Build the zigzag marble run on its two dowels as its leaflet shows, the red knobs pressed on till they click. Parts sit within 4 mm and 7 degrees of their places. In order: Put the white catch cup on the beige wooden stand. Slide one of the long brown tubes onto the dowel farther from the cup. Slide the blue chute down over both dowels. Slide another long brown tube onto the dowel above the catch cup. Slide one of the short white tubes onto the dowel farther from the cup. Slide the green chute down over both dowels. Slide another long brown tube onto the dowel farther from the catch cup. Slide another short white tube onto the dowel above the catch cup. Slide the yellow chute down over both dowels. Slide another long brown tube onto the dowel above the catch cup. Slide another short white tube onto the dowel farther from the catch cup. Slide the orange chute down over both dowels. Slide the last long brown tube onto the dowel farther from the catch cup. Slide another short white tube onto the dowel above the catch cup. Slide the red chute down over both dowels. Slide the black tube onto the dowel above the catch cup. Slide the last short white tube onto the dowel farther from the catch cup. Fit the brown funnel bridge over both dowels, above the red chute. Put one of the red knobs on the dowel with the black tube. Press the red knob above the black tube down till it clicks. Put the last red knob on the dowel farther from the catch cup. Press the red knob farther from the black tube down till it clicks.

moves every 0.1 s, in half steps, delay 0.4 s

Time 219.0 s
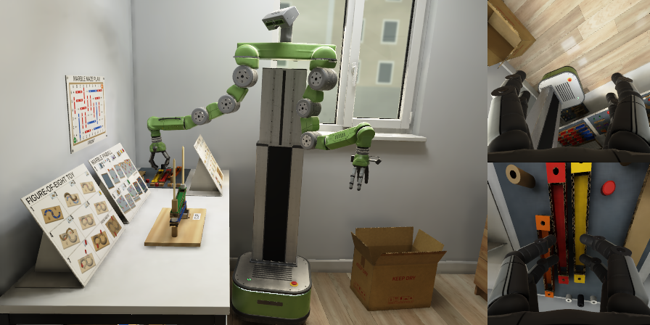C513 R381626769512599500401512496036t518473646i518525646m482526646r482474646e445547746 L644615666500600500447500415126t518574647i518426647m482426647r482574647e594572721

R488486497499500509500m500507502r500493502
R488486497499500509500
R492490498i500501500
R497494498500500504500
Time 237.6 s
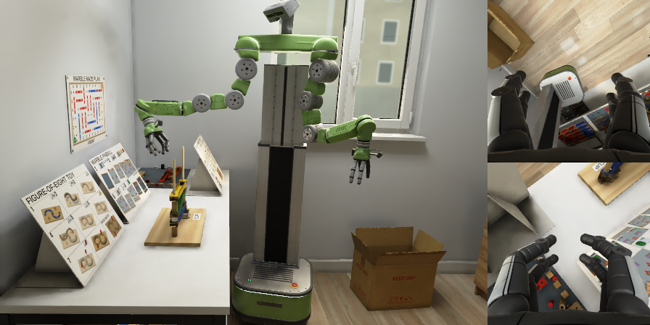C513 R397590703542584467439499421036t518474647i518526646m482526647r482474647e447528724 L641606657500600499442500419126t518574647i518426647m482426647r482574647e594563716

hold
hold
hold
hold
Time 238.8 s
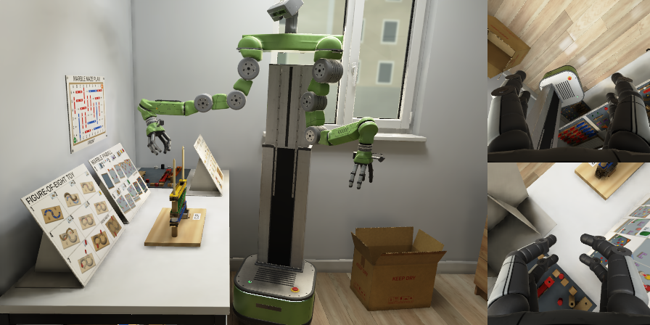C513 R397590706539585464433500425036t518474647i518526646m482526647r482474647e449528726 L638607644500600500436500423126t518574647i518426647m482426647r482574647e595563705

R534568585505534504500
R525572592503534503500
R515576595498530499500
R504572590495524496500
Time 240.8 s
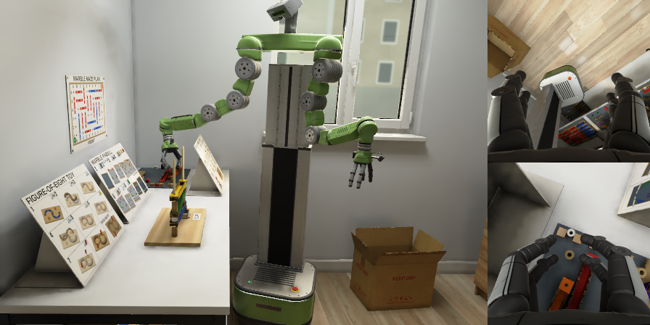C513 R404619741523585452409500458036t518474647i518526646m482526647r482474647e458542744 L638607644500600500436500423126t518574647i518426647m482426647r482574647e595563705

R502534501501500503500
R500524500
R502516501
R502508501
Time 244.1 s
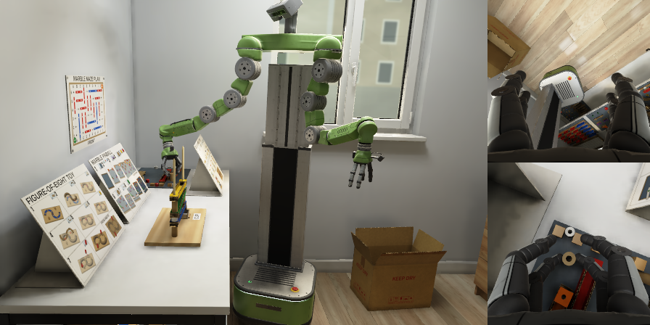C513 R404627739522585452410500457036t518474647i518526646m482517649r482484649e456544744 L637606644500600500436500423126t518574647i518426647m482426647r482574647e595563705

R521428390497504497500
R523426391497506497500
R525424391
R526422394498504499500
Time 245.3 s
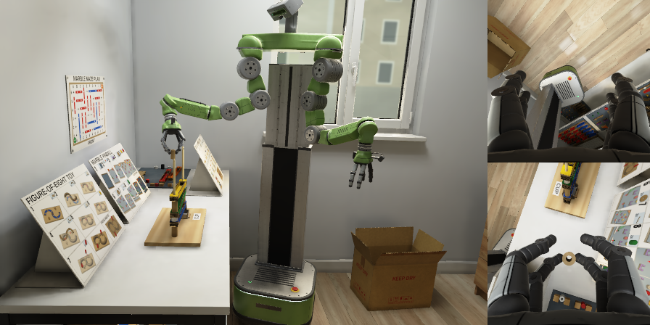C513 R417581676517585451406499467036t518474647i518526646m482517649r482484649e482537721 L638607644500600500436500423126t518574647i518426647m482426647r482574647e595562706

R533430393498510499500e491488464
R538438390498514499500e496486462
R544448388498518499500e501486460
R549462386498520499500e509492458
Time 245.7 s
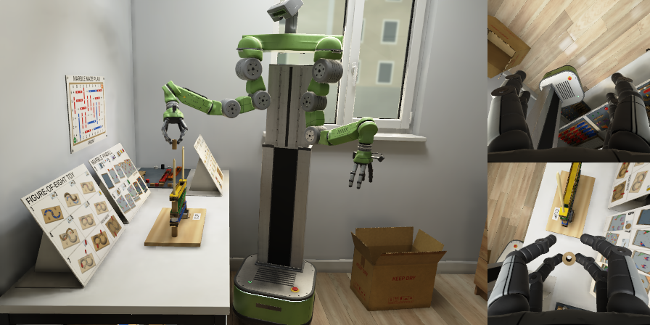C513 R423565653514585450404500472036t518474647i518526646m482517649r482484649e482533715 L638607644500600500436500423126t518574647i518426647m482426647r482574647e595563706

R556480391497522501500e514502460 Le500500500
R559496403497524501500e523508466
R548504431497518501500e520512478 Le500498500
R532506459497512501500
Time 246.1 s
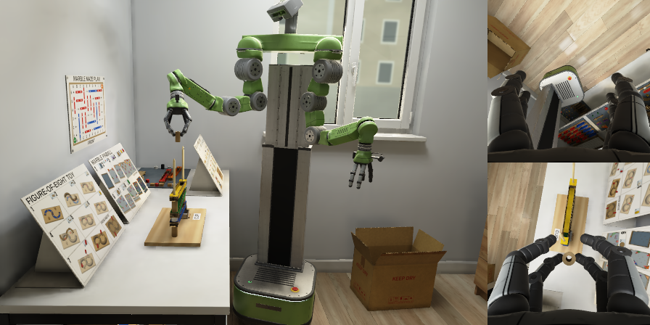C513 R431553630509585449402500483036t518474647i518526646m482517649r482484649e481530707 L638607644500600500436500423126t518574647i518426647m482426647r482574647e595563705

R517504481
R507504494498504499500
hold
hold
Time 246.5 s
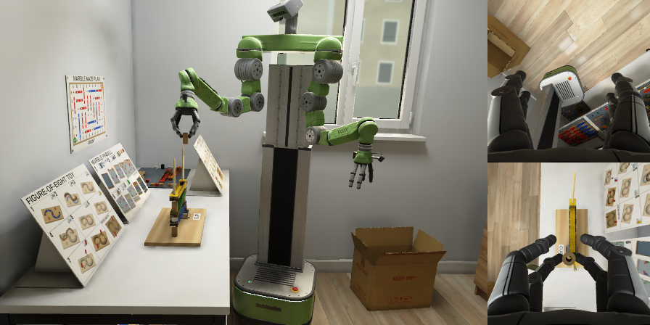C513 R442552611501585448400500496036t518474647i518526646m482516649r482484649e485531699 L638607644500600500436500423126t518574647i518426647m482426647r482574647e595563705

hold
hold
hold
R500498504
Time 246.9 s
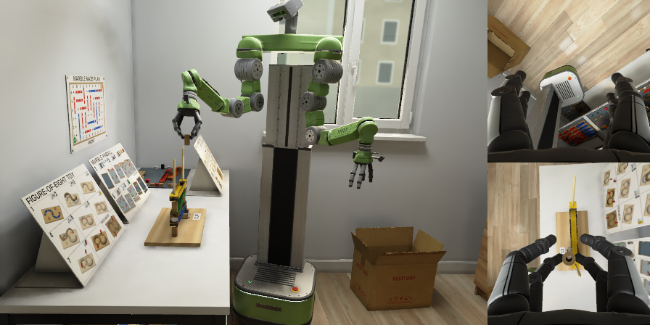C513 R443553609500585447400500499036t518474647i518526646m482516649r482484649e486531698 L638607644500600500436500423126t518574647i518426647m482426647r482574647e595563705

hold
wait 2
R499500508
R496500516
R490500524
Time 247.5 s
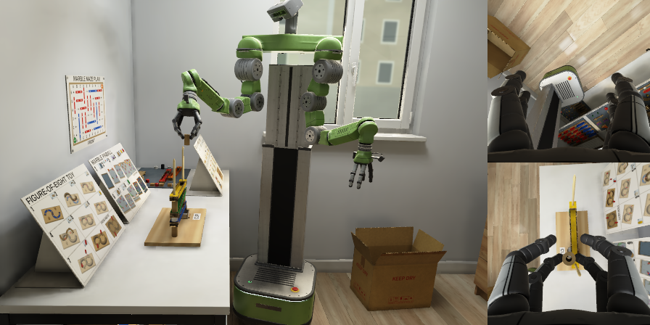C513 R443553610500585447400500499036t518474647i518526646m482516649r482484649e486531698 L638607644500600500436500423126t518574647i518426647m482426647r482574647e595563705

R486502529
R485502531
R485502531
R486504529
R487504527502498501500
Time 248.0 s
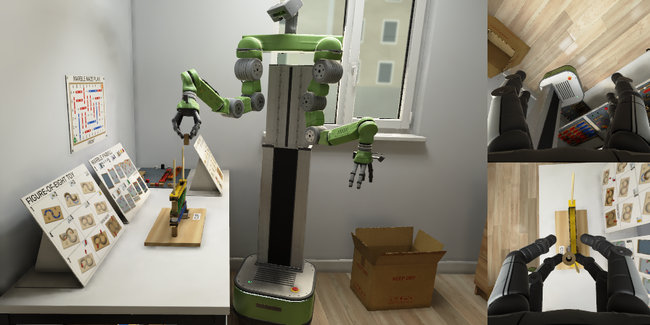C513 R442553612500585447400500499036t518474647i518526646m482516649r482484649e486532700 L638607644500600500436500423126t518574647i518426647m482426647r482574647e595563705

R492506520
R495506511
hold
R501500503
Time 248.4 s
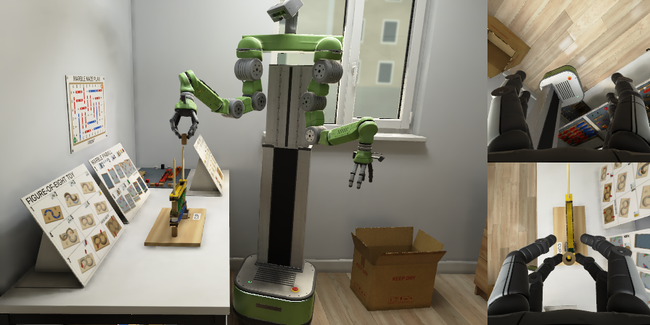C513 R438554618500585447400500499036t518474647i518526646m482516649r482484649e486532703 L638607644500600500436500423126t518574647i518426647m482426647r482574647e595563705

hold
hold
R501498503
R501500503498502499500
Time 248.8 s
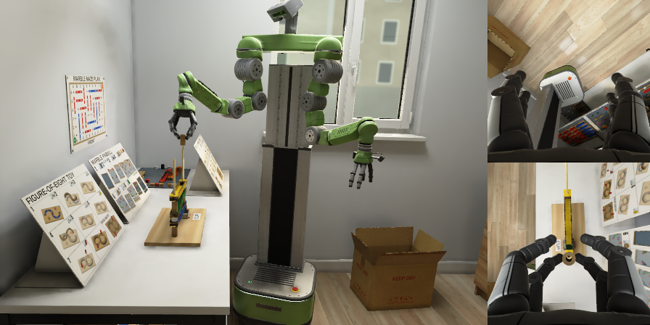C513 R437555621500585447400500498036t518474647i518526646m482516649r482484649e486533704 L638607644500600500436500423126t518574647i518426647m482426647r482574647e595563705

R499504502
R499508502
R501508503
R501508503
R501508503
R501508503
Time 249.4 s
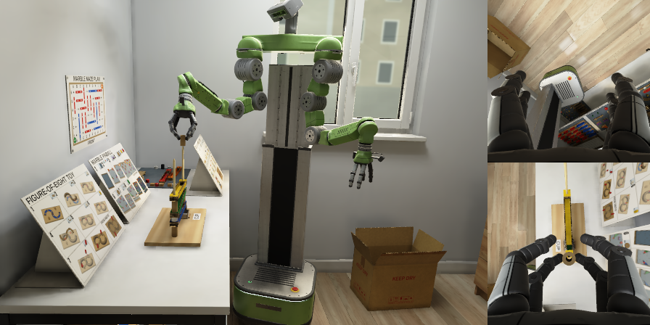C513 R437556621500585447400500499036t518474647i518526646m482516649r482484649e486533704 L638607644500600500436500423126t518574647i518426647m482426647r482574647e595563705

R501506503
R501504503
hold
hold
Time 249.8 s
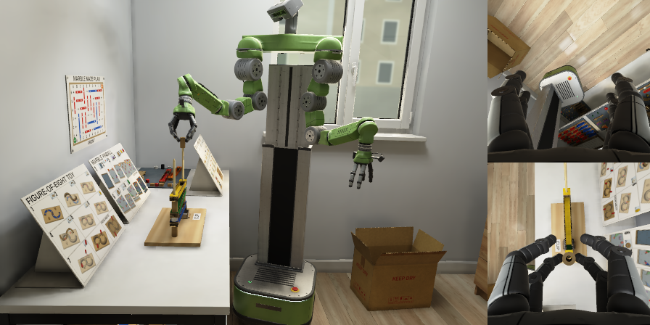C513 R437558621500585447400500499036t518474647i518526646m482516649r482484649e487534705 L638607644500600500436500423126t518574647i518426647m482426647r482574647e595563705

hold
R501510503
R501526503
R501548503
R501566503499500502500
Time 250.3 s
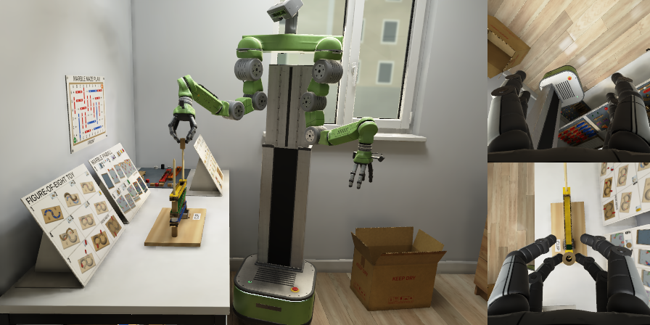C513 R437559621500585447400500499036t518474647i518526646m482516649r482484649e487535705 L638607644500600500436500423126t518574647i518426647m482426647r482574647e595563705

R503578503
R501582503
R501582503
R501578503
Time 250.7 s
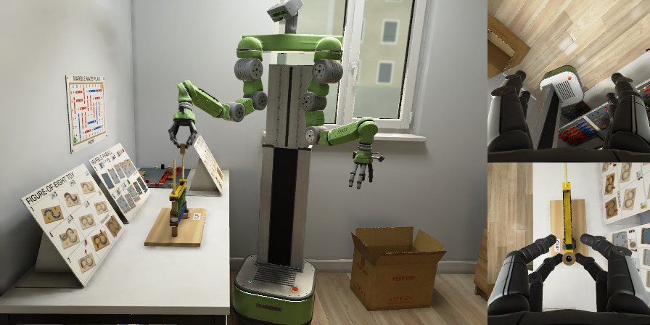C513 R437566621500585447400500499036t518474647i518526646m482516649r482484649e487537706 L638607644500600500436500423126t518574647i518426647m482426647r482574647e595563705

R501562503
R501544503
R501526503
R501514503
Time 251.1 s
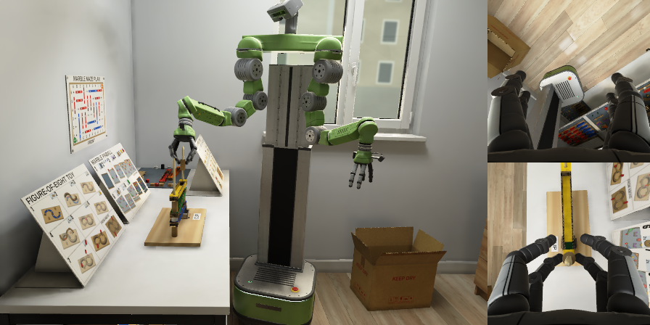C513 R437584621500585447400500499036t518474647i518526646m482516649r482484649e490543708 L638607644500600500436500423126t518574647i518426647m482426647r482574647e595563705

hold
hold
hold
Rm500511500r500489500
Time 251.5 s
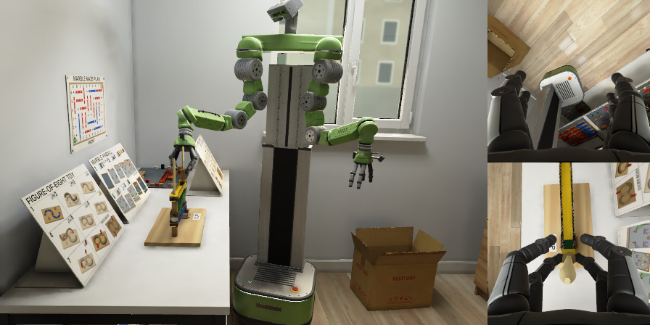C513 R437593621500585447400499499036t518474647i518526646m482516649r482484649e491547709 L638607644500600500436500423126t518574647i518426647m482426647r482574647e595563705

Rm500510499r500490499
hold
Rm500507499r500493499
Rm500502499r500498499
hold
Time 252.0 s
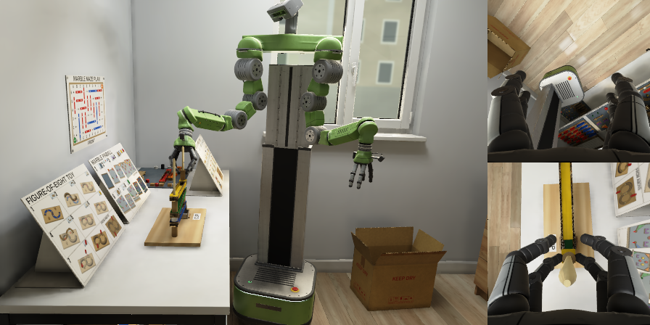C513 R437593621500585447400499499036t518474647i518526646m482520648r482480649e491547709 L638607644500600500436500423126t518574647i518426647m482426647r482574647e595563705

hold
Rm500499500
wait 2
R501490503r500501500
R501478503
R501460503
R501446503
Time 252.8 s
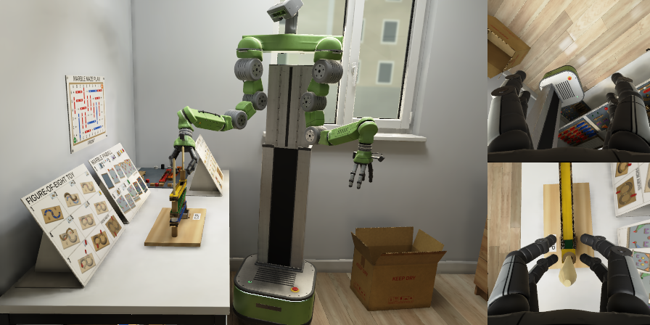C513 R437593621500585447400499499036t518474647i518526646m482526647r482473647e491547709 L638607644500600500436500423126t518574647i518426647m482426647r482574647e595563705

R502438501
R502436501
R501434503
R500436504e489482489
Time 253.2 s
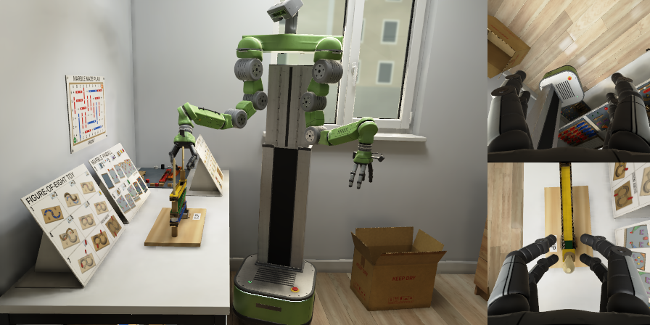C513 R437587621500585447400499499036t518474647i518526646m482526647r482474647e491545709 L638607644500600500436500423126t518574647i518426647m482426647r482574647e595563705

R499442513503496499500e489482491
R499456523504492500500e491482496
R497482549509484499500e495486507
R494514573514476502500
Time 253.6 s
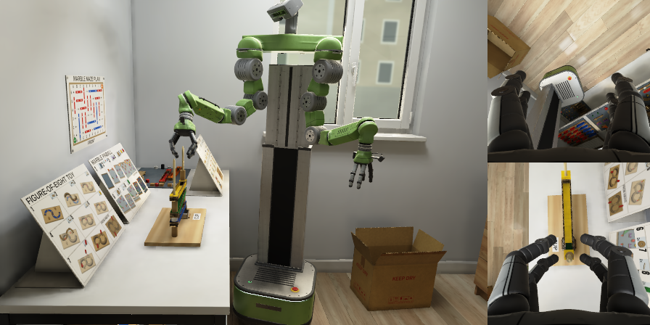C513 R437574621500585447400499499036t518474647i518526646m482526647r482474647e490541708 L638607644500600500436500423126t518574647i518426647m482426647r482574647e595563705

R488538586516470502500
R481558587516468502500
R477572583516466502500
R470578578516464502500
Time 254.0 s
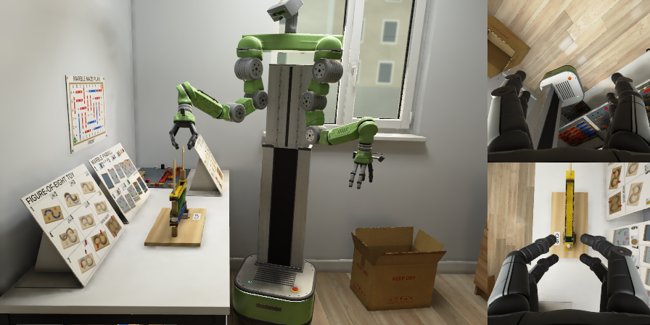C513 R437568628504587451400499491036t518474647i518526646m482526647r482474647e488538708 L638607644500600500436500423126t518574647i518426647m482426647r482574647e595563706

R467582575516464504500
R464584572515464506500
R464584572512464507500
R464580572508464507500
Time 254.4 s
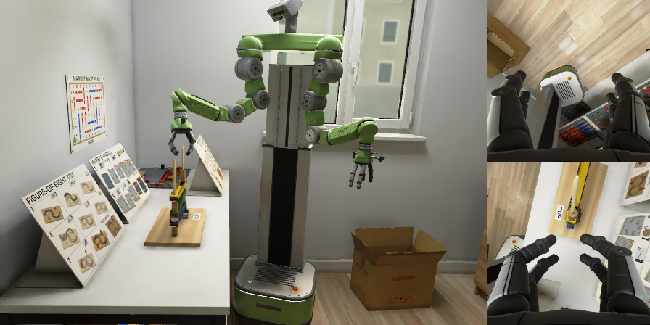C513 R432580646512592463405499467036t518474647i518526646m482526647r482474647e487539711 L638607644500600500436500423126t518574647i518426647m482426647r482574647e595563706

R463576574506464507500
R464572576506464507500
R467564581503464503500
R470558585501462503500
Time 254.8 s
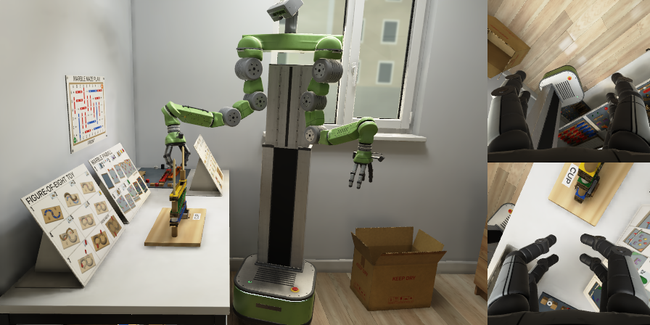C513 R425598662517595475418500443036t518474647i518526646m482526647r482474647e483544712 L638607644500600500436500423126t518574647i518426647m482426647r482574647e595563706

R472548590500462500500
R477540594499462497500e471514518 Le500498500
R481530598496464494500
R484524602497464492500
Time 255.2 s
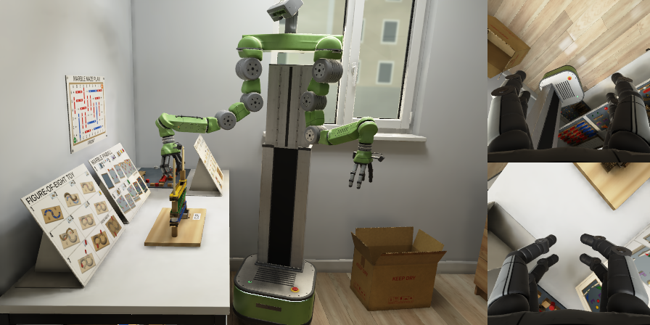C513 R417613678521596482436500423036t518474647i518526646m482526647r482474647e478548714 L638607644500600500436500423126t518574647i518426647m482426647r482574647e595563706

R487514605496464490500
R491508607497466486500
R496502604498468484500
R499498597498470484500
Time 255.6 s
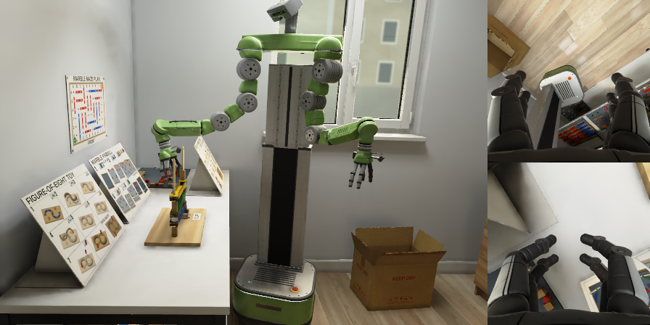C513 R413622698529595487459500409036t518474647i518526646m482526647r482474647e471551718 L638607644500600500436500423126t518574647i518426647m482426647r482574647e595562706

R501496572500478489500
R501496546500486494500
R502496522
R503496510503498499500
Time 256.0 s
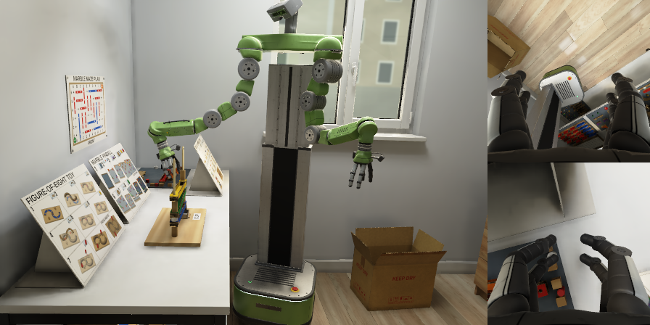C513 R411623720542591492482499402036t518474647i518526646m482526647r482474647e461548724 L638607644500600500436500423126t518574647i518426647m482426647r482574647e595562706

hold
hold
hold
hold
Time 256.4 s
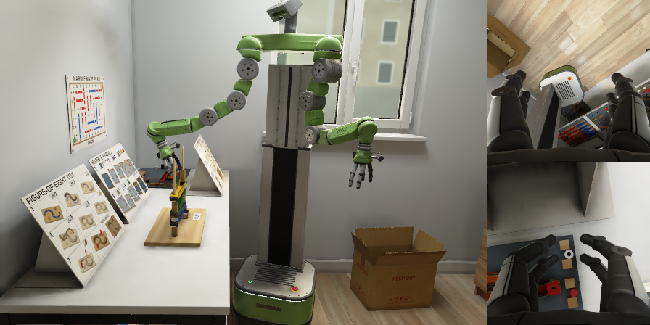C513 R411623729547588495491499400036t518474647i518526646m482526647r482474647e456546727 L638606644500600500436500423126t518574647i518426647m482426647r482574647e595562706

hold
R501498498
hold
R503498499
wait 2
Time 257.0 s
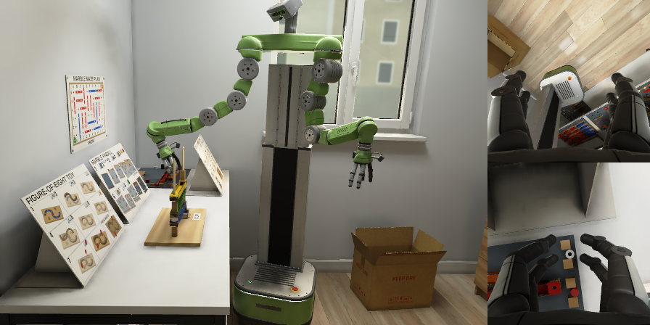C513 R411623729547588496491500400036t518474647i518526646m482526647r482474647e456546727 L637607644500600500436500423126t518574647i518426647m482426647r482574647e595562706

R502506501
R502516501
R502530501
R503542499498500499500
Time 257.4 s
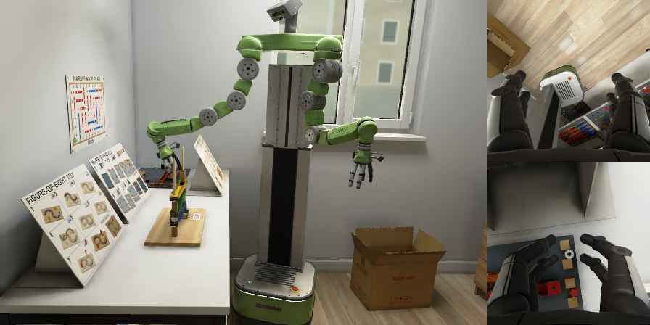C513 R411623729547588496491500400036t518474647i518526646m482526647r482474647e456546727 L638607644500600500436500423126t518574647i518426647m482426647r482574647e595562706

R502546501
R500544500
R500534500
R500524500
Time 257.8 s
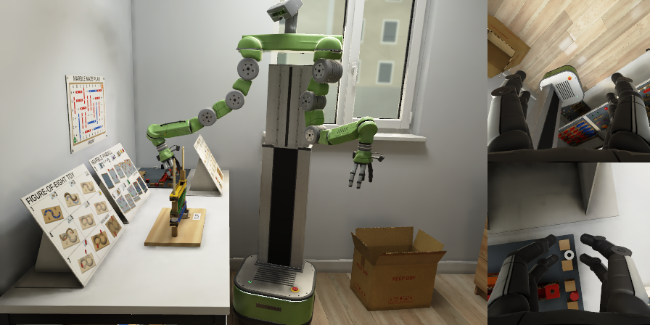C513 R411628729547588496491500400036t518474647i518526646m482526647r482474647e455546727 L638607644500600500436500423126t518574647i518426647m482426647r482574647e595562706

R502516501
R503510499
hold
hold
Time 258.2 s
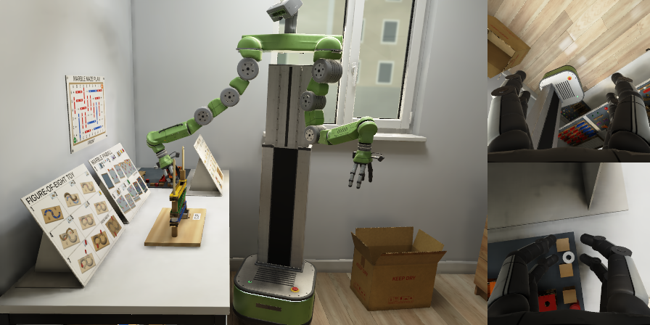C513 R411636729548588496491500400036t518474647i518526646m482526647r482474647e450545728 L637606644500600500436500423126t518574647i518426647m482426647r482574647e595562706

hold
Rm500490500r500510500
hold
Rm500489500r500511500
Rm500492499r500508499
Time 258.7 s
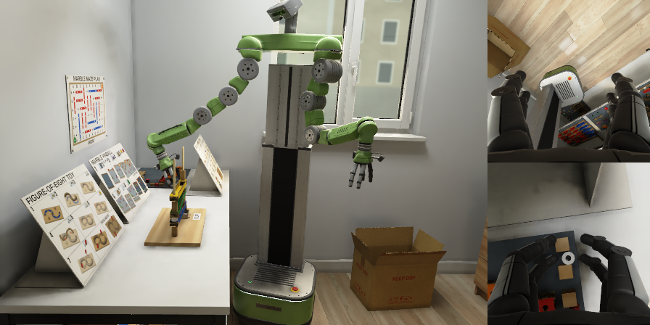C513 R411638729547588496491500400036t518474647i518526646m482526647r482474647e448544728 L638607644500600500436500423126t518574647i518426647m482426647r482574647e595562706

Rm500489499r500510499
Rm500487498r500513497
hold
R504500502
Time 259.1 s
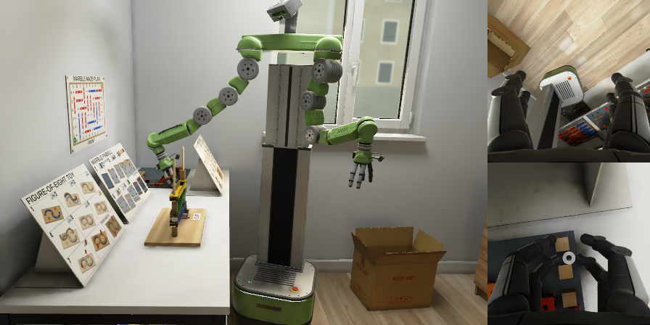C513 R411638729547588496491500400036t518474647i518526646m482517648r482483648e448544728 L638607644500600500436500423126t518574647i518426647m482426647r482574647e595562706

Rm500488496
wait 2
R504490502
R504478500
R507460488500504500500
R515450469500508500500
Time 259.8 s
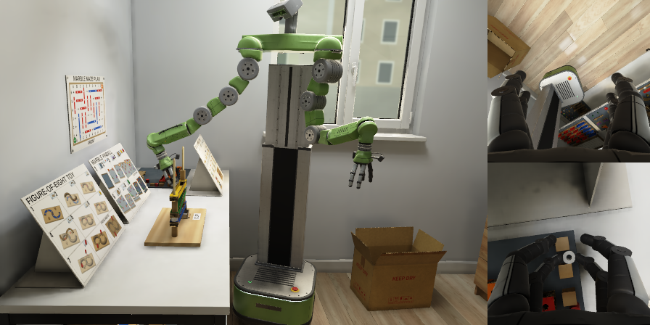C513 R411638729547588496491500400036t518474647i518526646m482516649r482484649e448544728 L638607644500600500436500423126t518574647i518426647m482426647r482574647e595562706

R523450438500516500500e550518479
R532454412500524500500
R539462395501530498500
R544468388499532497500
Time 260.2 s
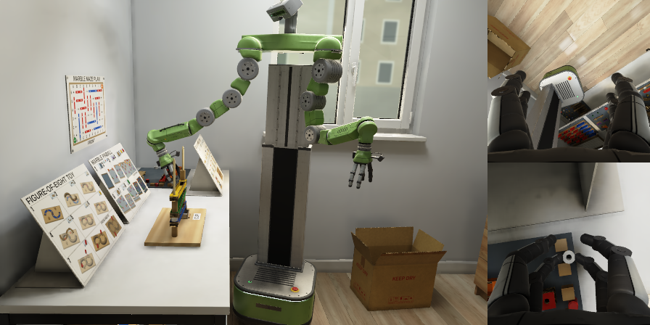C513 R412632727547588495490500401036t518474647i518526646m482516649r482484649e452546727 L637606644500600500436500423126t518574647i518426647m482426647r482574647e595562706

R547472385499534497500
R553474386497534497500
R560478386496534498500
R564482390496532498500
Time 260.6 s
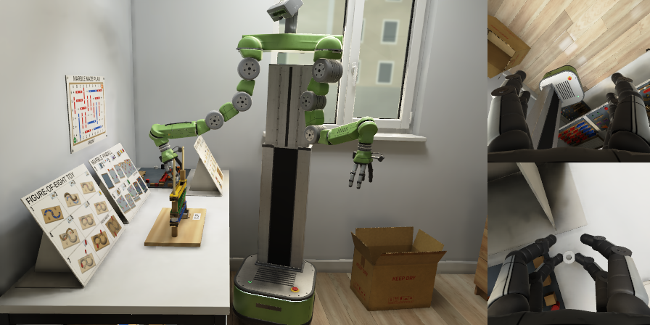C513 R418624708544589488472501404036t518474647i518526646m482516649r482484649e464549722 L638607644500600500436500423126t518574647i518426647m482426647r482574647e595562706

R568488392499532497500
R572490393499532497500
R576494395496534498500
R579498398496534498500
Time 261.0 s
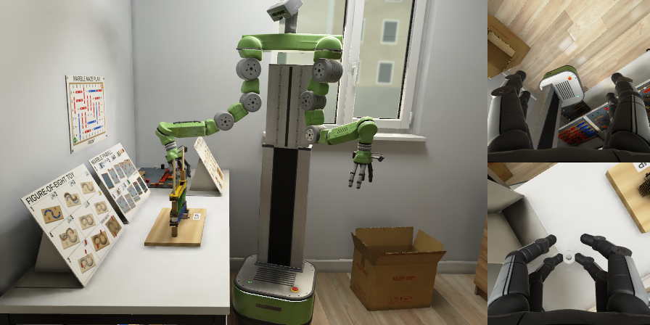C513 R429619684540589478451500413036t518474647i518526646m482516649r482484649e476550717 L638607644500600500436500423126t518574647i518426647m482426647r482574647e595562706

R580502401496536498500
R579504403498536499500
R575506406498538499500
R570508410496538500500e530512510
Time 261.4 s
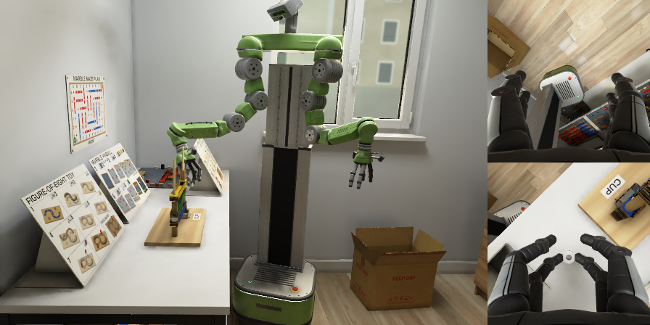C513 R444617661534589469432500427036t518474647i518526646m482516649r482484649e489551716 L638607644500600500436500423126t518574647i518426647m482426647r482574647e595562706

R561510415496538500500e523512507
R555510419498540499500e513510499
R547510422498540499500
R539514425496538500500
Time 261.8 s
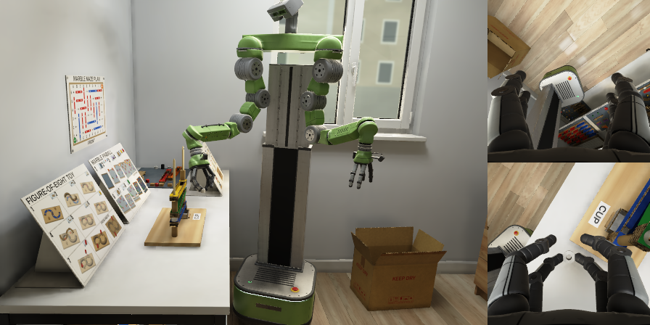C513 R460618641525589461415500447036t518474647i518526646m482516649r482484649e498552718 L638607644500600500436500423126t518574647i518426647m482426647r482574647e595562706

R533516431497538501500
R527516435497538501500
R521518437497540501500
R516520440498538499500
